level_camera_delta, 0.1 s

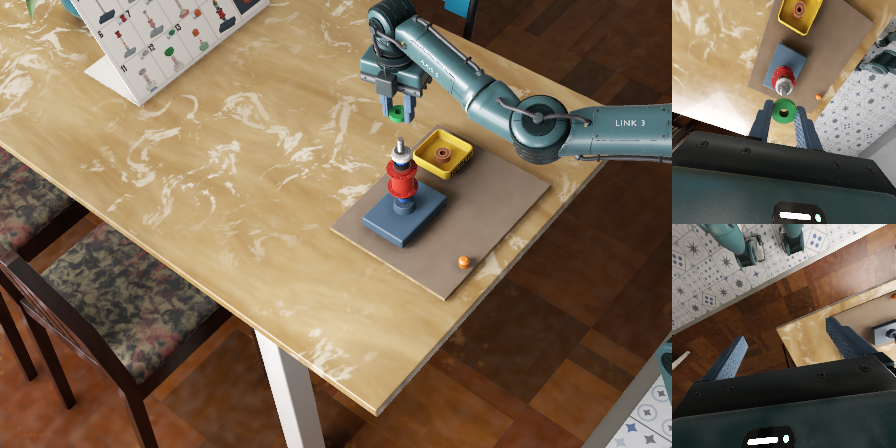R 507 1209 1313, 0 100 0, -79 0 -61, 110. L -12 1281 1271, 0 100 0, 88 0 -48, 30. Camera 1573, -7 78 63, 100 9 0

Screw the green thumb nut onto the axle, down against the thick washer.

L500503500500500500470
